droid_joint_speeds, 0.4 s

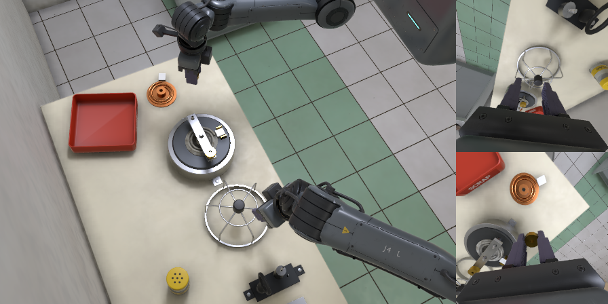R joints -5 -9 13 108 -35 -104 -122, 390 -243 133, 0 0 -100, -61 -79 0, 25. L joints 53 55 -84 114 -55 -20 62, 382 168 167, 9 -33 -94, 96 28 0, 43. Torso joints 770. Base. Camera 642 432 1219, -20 -37 -91, -91 41 4

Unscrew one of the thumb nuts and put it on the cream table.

[-0.18, 0.20, -0.02, -0.15, 0.59, 0.36, 1.18, 1.00, 0.00, 0.00, 0.00, 0.00, 0.00, 0.00, 0.00, 0.54, 0.000, 0.000, 0.000, 0.000]
